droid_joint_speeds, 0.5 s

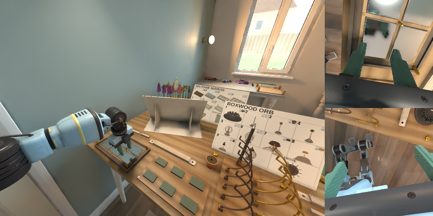R joints 37 129 31 123 142 -95 44, 307 -304 375, 0 0 -100, 0 -100 0, 110. L joints 115 33 -87 72 -95 84 98, 639 235 64, 6 -4 -100, 86 -50 7, 40. Torso joints 350. Base. Head 5 26. Camera 225 8 515, 90 7 -44, 8 -100 0

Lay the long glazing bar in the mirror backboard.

[0.00, 0.00, 0.00, 0.00, 0.00, 0.00, 0.00, 0.00, 0.05, 0.00, 0.02, 0.01, 0.02, 0.06, 0.01, 0.75, 0.000, 0.000, 0.000, 0.000, 0.00, 0.00]
